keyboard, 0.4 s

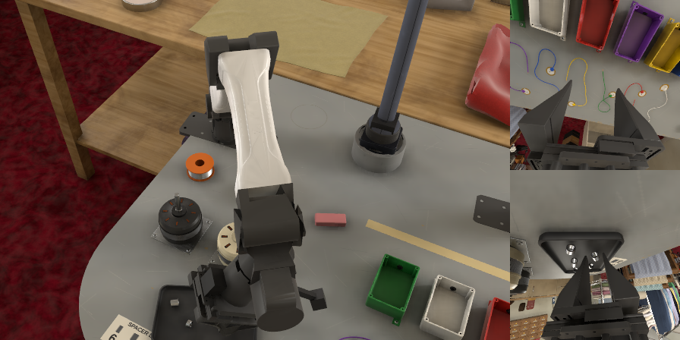R -38 764 380, -54 83 -12, 24 2 -97, 26. L 366 665 273, 0 100 3, 93 1 -36, 75. Camera 785, 0 74 67, 100 -1 0

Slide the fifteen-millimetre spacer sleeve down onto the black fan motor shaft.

R> d1 x25
